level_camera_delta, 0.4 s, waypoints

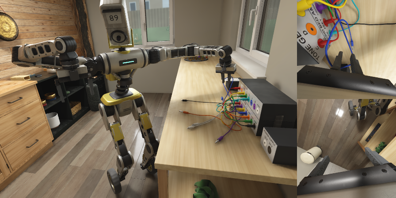R -320 248 680, 0 100 0, 85 0 53, 110. L 490 358 1080, 23 95 21, -76 4 65, 25. Base. Camera 507, -2 38 92, 100 6 0

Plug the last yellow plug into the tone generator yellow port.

R500499503500500500500 L501508535506488501504 B500500501
